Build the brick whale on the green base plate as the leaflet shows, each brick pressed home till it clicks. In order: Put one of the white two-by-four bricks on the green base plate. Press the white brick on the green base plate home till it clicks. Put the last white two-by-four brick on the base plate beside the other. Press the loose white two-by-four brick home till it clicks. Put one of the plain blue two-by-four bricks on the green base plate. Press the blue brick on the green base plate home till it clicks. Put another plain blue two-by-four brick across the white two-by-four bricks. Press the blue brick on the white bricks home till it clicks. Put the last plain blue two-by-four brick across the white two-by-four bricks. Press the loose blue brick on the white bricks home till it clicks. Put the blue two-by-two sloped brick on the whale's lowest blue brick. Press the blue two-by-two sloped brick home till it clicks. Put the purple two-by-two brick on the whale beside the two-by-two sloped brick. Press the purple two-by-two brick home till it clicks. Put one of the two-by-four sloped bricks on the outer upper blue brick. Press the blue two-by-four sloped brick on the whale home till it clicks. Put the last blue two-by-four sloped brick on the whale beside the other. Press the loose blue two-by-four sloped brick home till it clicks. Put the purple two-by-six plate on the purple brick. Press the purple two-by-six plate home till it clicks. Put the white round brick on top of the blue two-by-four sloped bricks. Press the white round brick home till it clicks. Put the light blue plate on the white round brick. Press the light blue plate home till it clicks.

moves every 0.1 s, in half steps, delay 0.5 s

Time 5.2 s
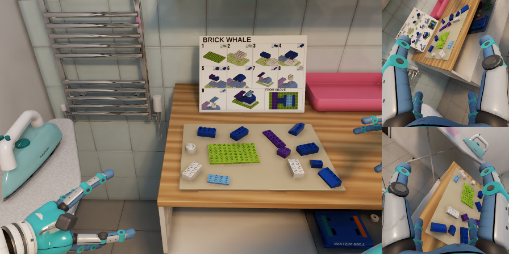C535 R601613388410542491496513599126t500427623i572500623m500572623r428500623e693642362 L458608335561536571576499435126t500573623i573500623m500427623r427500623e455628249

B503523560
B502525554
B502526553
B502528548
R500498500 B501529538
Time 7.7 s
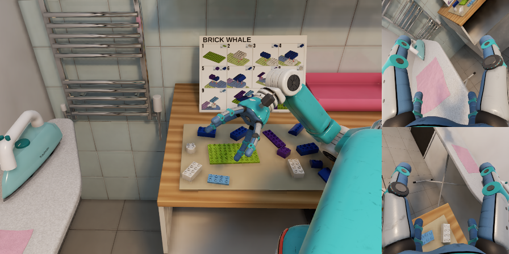C535 R519613395430542443442513581126t500427623i572500623m500572623r428500623e608642425 L428608272512536593599499488126t500573623i573500623m500427623r427500623e476628197

R502498499 B516518395
R503498501500502500500 B517515390
B518513388
L500498500500502500500 B520510389
B520508391
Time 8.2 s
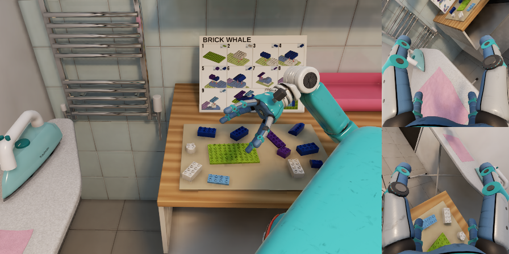C535 R532613406420542457459513590126t500427623i572500623m500572623r428500623e624642419 L419608304529536589595499469126t500573623i573500623m500427623r427500623e451628220

L501498502500500500500 B520506392
B520503400
R500498500 B519501414
B518499423
B516497434
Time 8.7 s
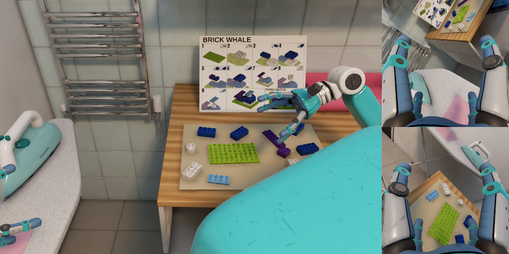C535 R556613417411542484488513598126t500427623i572500623m500572623r428500623e648642401 L417608352555536575581499442126t500573623i573500623m500427623r427500623e423628263

L499498498 B514496447
R498498501500498500500 B511494460
L498498497 B508493474
L498498497 B505492487
L498498497500498500500
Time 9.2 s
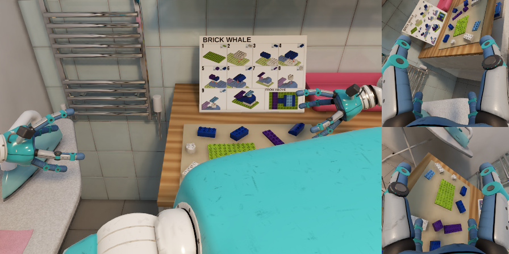C535 R578613419410542507514513598126t500427623i572500623m500572623r428500623e661642382 L427608392572536559564499423126t500573623i573500623m500427623r427500623e411628301

R499496498
hold
hold
hold
hold
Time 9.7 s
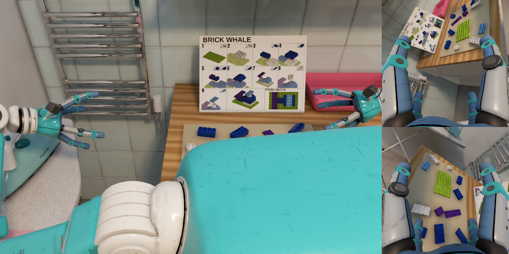C535 R587613420411542516524513596126t500427623i572500623m500572623r428500623e667642372 L434608410578536551555499416126t500573623i573500623m500427623r427500623e408628324

B500500500
Ri503500499r497500499
Ri510500495r490500495
Ri512500494r488500494
Ri518500489r482500489
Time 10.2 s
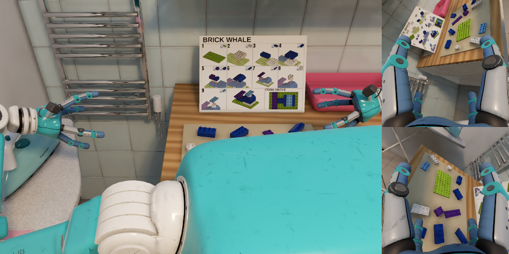C535 R587613420411542516524513596126t500427623i572500623m500572623r428500623e667642372 L434608410578536551555499417126t500573623i573500623m500427623r427500623e408629324

Ri514500490r484500489
Ri511500492r489500492
Ri507500494r493500495
hold
hold
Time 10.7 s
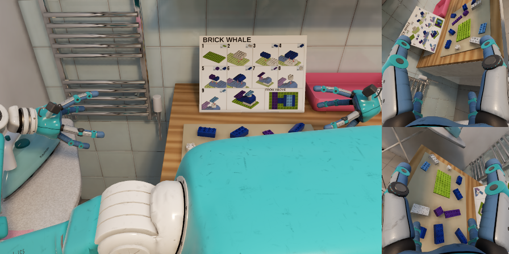C535 R587613420411542516524513596126t500427623i584500618m500572623r416500618e667642373 L434608410578536551555499417126t500573623i573500623m500427623r427500623e408629325

Li503500499r497500499
Li510500495r490500495
Li515500492r485500492
Li514500492r486500492
Li511500493r489500493
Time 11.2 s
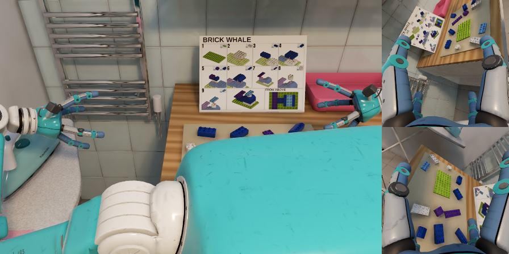C535 R587613420411542516524513596126t500427623i596500609m500572623r404500609e667642373 L434608410578536551555499417126t500573623i573500623m500427623r427500623e408629324

Li510500492r490500492
Li508500493r492500493
Li506500495r494500495
R500498500t500503500m500498500 Lt500497500m500503500
R499498507t500511500m500489500 Lt500489500m500511500
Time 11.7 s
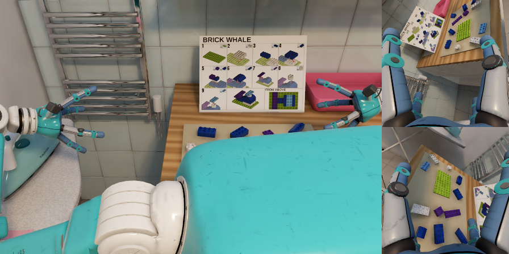C535 R587613420411542516524513596126t500427623i596500608m500572623r405500610e667642372 L434608410578536551555499417126t500573623i587500616m500427623r413500616e408629324

R500498516t500512500m500488500 L503500501t500488500m500512500
R502498545501500497500t500511500m500489500 L517504506497500502500t500489500m500511500
R507496578503500494500t500508499m500490499 L536508512494500506500t500493500m500511500
R515494609512498480500t500506500m500489500 L564508519485496513500t500494500m500511500
R522490625517496465500t500505500m500489500 L591510522472494523500t500495500m500511500
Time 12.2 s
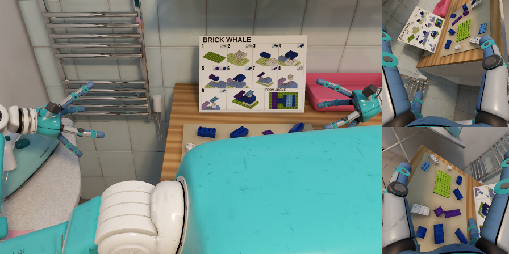C535 R587613420411542516524513596126t500429623i596500608m500571623r405500610e667642373 L434608410578536551555499417126t500571623i597500608m500429623r403500608e408629324

R529484628522494453500t500505500m500488500 L602510523463492532500t500495500m500511500
R529480626523494448500t500506500m500489500e471402587 L602510523461490536500t500494500m500511500
R528478615523492448500t500507500m500489500 L599508520461488536500t500493500m500511500e497418600
R527480604521490447500t500508500m500488500 L594508520462488538500t500492500m500512500e521442628
R529480592520490445500t500508500m500488500 L594508520463488537500t500492500m500512500
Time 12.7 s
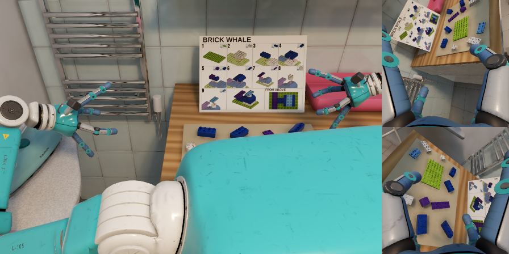C535 R589612440416551518524505597095t500445623i596500608m500553623r405500610e665636383 L445610413574546549557496418095t500556624i597500608m500447623r403500608e407627326

R532480569519488444500t500508500m500494500 L600510519463484539500t500492500m500506500
R534478545518486442500t500511500m500494500 L606510516463482544500t500489500m500506500
R537478525517484440500t500512500 L603510516464482546500t500488500e602428636
R533480509513484445500t500503499i500500501m500493498r499500499 L589510512469484543500t500496499i499500501m500508498r501500501e604414607
R521480500508488457500t500511497i497500502m500481494r501500501 L559508506476486534500t500489496i497500503m500519493r503500503e576428565
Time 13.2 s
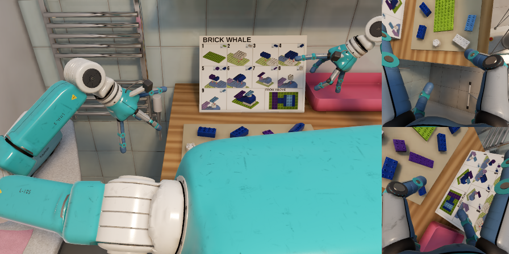C535 R597609472446580526510476597070t500454623i596500608m500537624r405500610e657610405 L471615419548582531567488427070t500546624i597500608m500463624r403500608e405607349

R511482499506492469500t500503499i500500501m500496499r499500499e494484501 L531506501486490524500t500496499i499500500m500505499r501500500e550450536
R503488498503496485500t500510498i498500502m500490497r501500500e498484501 L510506501493494513500t500489498i498500501m500509497r502500502e525470511
Rt500499502i502500498m500510503r498500498e503486498 Lt500501502i501500499m500490503r499500499e505484502
R499494498502500499500i503500497r497500497 Li502500498r497500497
Rr497500497 Li502500498r497500497
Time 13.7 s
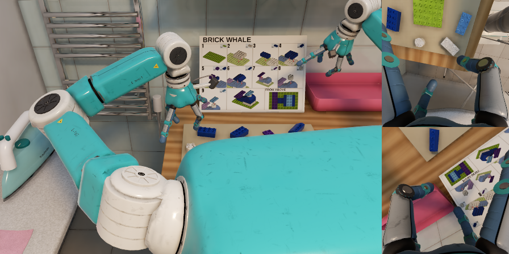C535 R607604482489593534481465591048t500466623i597500608m500528623r405500610e650592412 L496619422508600505581496442048t500533623i596500608m500472623r404500608e429590386

Ri503500497r497500497 Li503500497
R500498500i502500498r497500497 Lr498500498
Li503500497
hold
R499496498i502500498 L499496498r498500498
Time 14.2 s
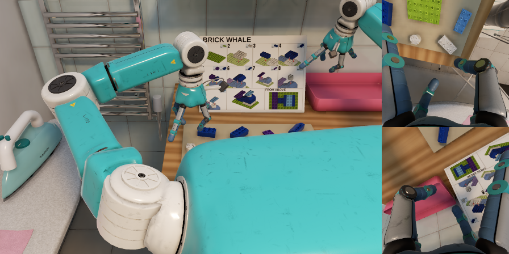C535 R608602482498593536474465590042t500471623i594500611m500527623r407500611e649587413 L498620422500600500583501445041t500528623i593500612m500474622r406500610e436581391

L501496497
L501496497
R499496498i502500498 Lr498500498
hold
Ri502500498
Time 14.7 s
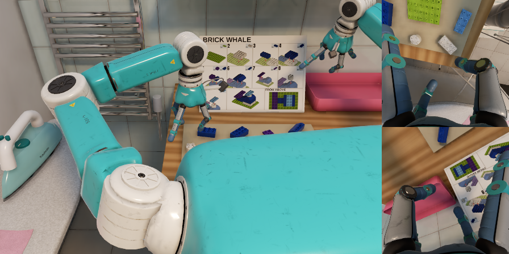C535 R608602482498593536475465590046t500471624i593500611m500530623r407500612e649588413 L498620423500600500583500445045t500529623i592500613m500471623r406500611e435582391

R502502499i505500496 L500502500r498500498
R502514499e496522505 L500514500r496500496e499520503
R500528500e494544506 L500528500e500536504
R498544501498500501500e492558507 L500540500497500499500e500550504
R500550500e496560505 L500548500e497550504
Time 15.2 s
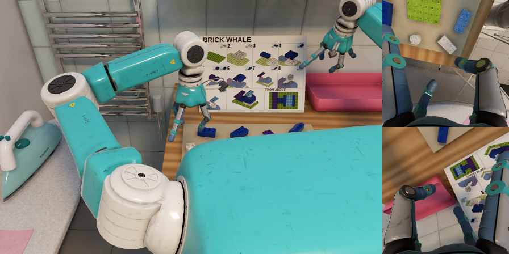C535 R608602482498593536475465590046t500471624i592500613m500530623r407500612e649587413 L498620422500600500583500445045t500529623i591500613m500471623r408500612e435581391

R501546497e497554504 L501546497e497548504
R501536497e497544504 L501536497e498540505
R500530500e497538504 L500530500e498534505
R500530500e498538505 L500530500e499536503
R500532500e498542505 L499532498e498540505
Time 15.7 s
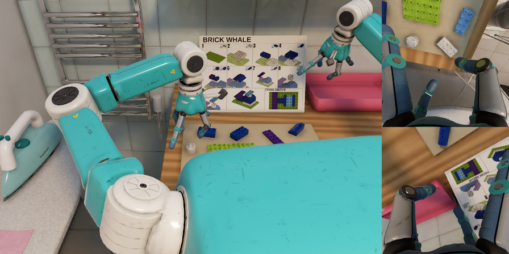C535 R608610482498593536475465590046t500471624i595500609m500530623r407500612e648596414 L498627423500600499583499445045t500529623i591500613m500471623r408500612e435588391

R502536499e498548505 L499536498e498544505
R501538497e498548505 L500538500e498544505
R501534497e498546505 L502534499e498542505
R502534499e497546506 L501534497e498544505
R500530500e495544507 L501532497e498540505
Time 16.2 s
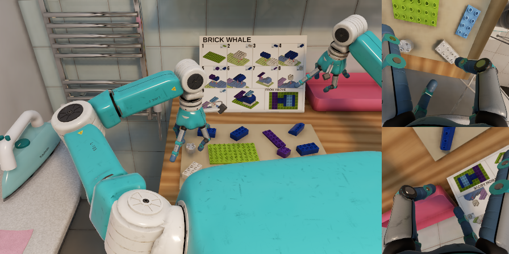C535 R608622482498593536475465590046t500471624i596500609m500530623r407500612e648611415 L498639422500600499583500445045t500529623i591500613m500471623r408500612e435602392

R499520498e493536508 L500520500e499534507
Re496522505
R499496498
L501496497
hold
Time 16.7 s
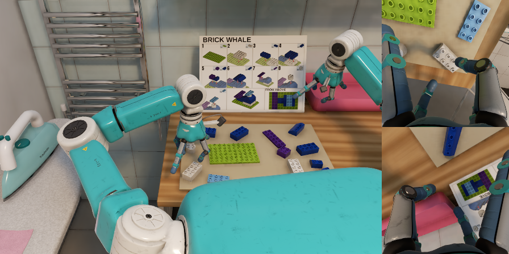C535 R608632482498593536475465590046t500471624i596500609m500530623r407500612e647624416 L498650422500600499583499445045t500529623i591500613m500471623r408500612e435614394

hold
L502510499503502501500
L504522500e500500500
L506534499501502502500e500496500
L506540499t500495500i505500496m500503500e500504500
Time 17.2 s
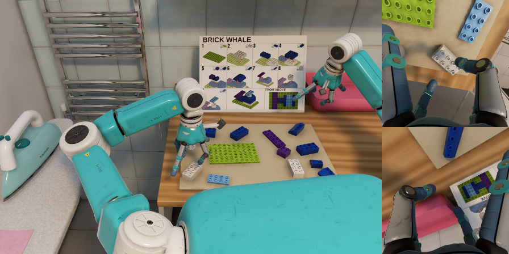C535 R608632482498593536475465590046t500471624i596500609m500530623r407500612e646626417 L498650422500600500583500445045t500529623i591500613m500471623r408500612e435616395

R501496497 L503536498m500504500
L502526499t500495500m500504500
L500512500t500495500m500504500
Lt500495500m500504500
Lt500495500m500504500
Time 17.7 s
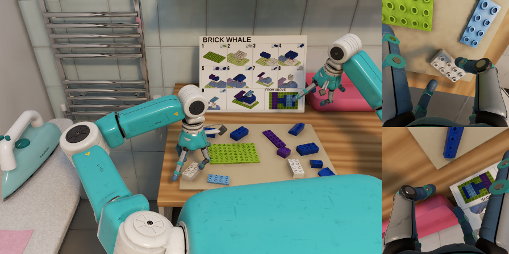C535 R608633482498593536475465590046t500471624i596500609m500530623r407500612e646626417 L500657422499600501583501444044t500529623i592500612m500471623r408500612e435616394

Lt500495500m500504500
Lt500498500m500504500
L499488498t500497498m500504498r496500497
L502476499t500493496i498500502m500509496r498500498
L508468502506504499500t500490495i495500504m500513494r502500501
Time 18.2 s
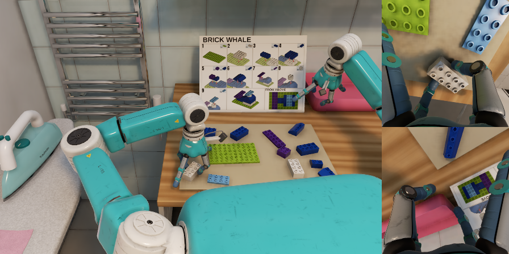C535 R608633482498593536475465590046t500471624i596500609m500530623r407500612e646626417 L500661422499600501583501444031t500521623i596500609m500476623r408500612e434618394

L517468506511512496500i493500506r506500504
L540478514516526496500
L566490523520542495500i495500504m500513495r505500504
L586496534521554497500i495500504r506500504
L596498540517562502500
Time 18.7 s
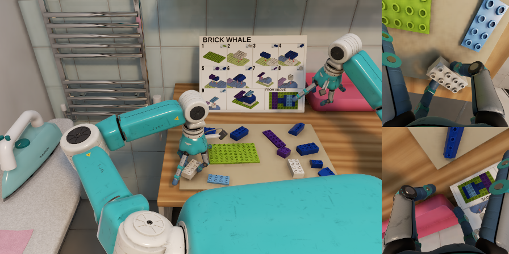C535 R608633482498593536475465590046t500471624i596500609m500530623r407500612e646626417 L500657423500600502582502443027t500519623i594500610m500478623r407500611e435616395

L603498541507566508500i497500502r506500503
L601498542494564515500r506500503
L592498538486558515500r506500503
L578496532482548513500i498500501
L549496523484532509500r504500502
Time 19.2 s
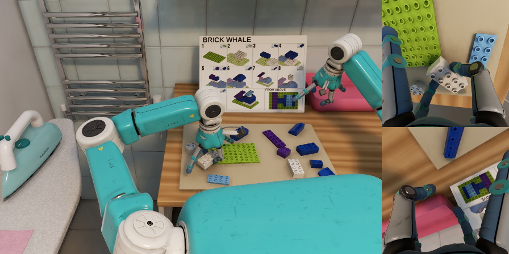C535 R608633482498593536475465590046t500471624i596500609m500530623r407500612e646626417 L519655431507598517552511416027t500519623i587500616m500478623r415500617e447615401

L525498511490516506500
L506498503495506503500i497500501r503500502
hold
L500496500i496500502
Li495500502
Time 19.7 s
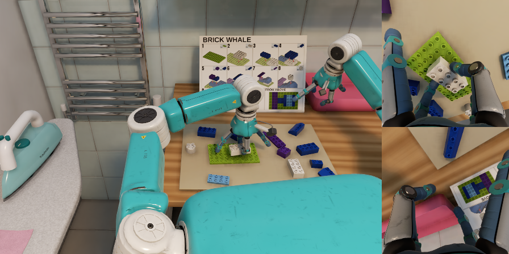C535 R608633482498593536475465590046t500471624i596500609m500530623r407500612e646626417 L540654439501600504508504400027t500519623i584500618m500478623r422500620e472612407

L500498500
L501502497500502500500
L503508496501504502500
L504514495502504503500
L503518496502504503500
L501516497
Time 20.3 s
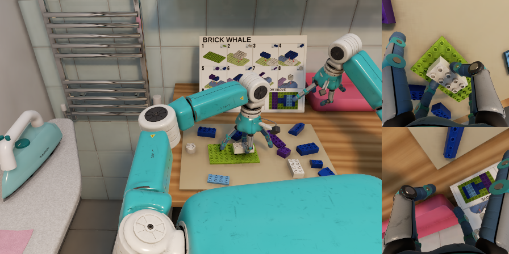C535 R608633482498593536475465590046t500471624i596500609m500530623r407500612e646626417 L542655440499600500503500400027t500519623i578500621m500478623r425500622e479612407

L501510497
L502504499
hold
hold
Lt500496499m500507498
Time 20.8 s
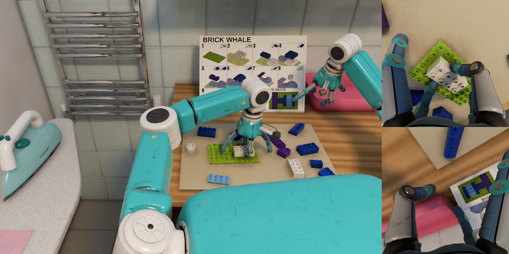C535 R608633482498593536475465590046t500471624i596500609m500530623r407500612e646626417 L543658439497600502500502400027t500519623i576500621m500478623r425500622e479613407

Lt500499500m500501500
Lt500502500m500499500
Lt500503500m500497500
hold
L499498498t500503500i501500499m500498500r499500499
Lt500503500i507500497m500499500r493500496
Li513500493r488500494
L500490500t500502500i512500493r488500493
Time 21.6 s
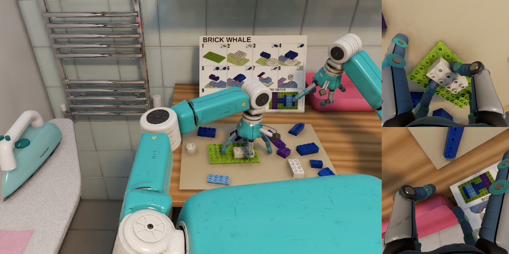C535 R608633482498593536475465590046t500471624i596500609m500530623r407500612e646626417 L543659439497600502500502400029t500520623i576500621m500477623r425500622e479614407

L500480500i511500493r489500493
L502472499t500495500i510500492m500504500r490500492
L501470497t500495500
L499476498t500495500m500504500
L497486499t500495500m500505500
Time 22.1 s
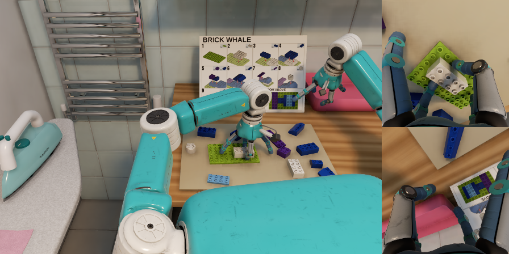C535 R608633482498593536475465590046t500471624i596500609m500530623r407500612e646626417 L543660439497600502500502400036t500524623i582500619m500475623r419500619e479614407

L497496502499500498500t500495500r498500498
L494498501t500495500m500505500
L494498501499500498500t500495500m500505500
L496498500499500498500t500495500m500505500
L496498500499500498500t500495500m500505500
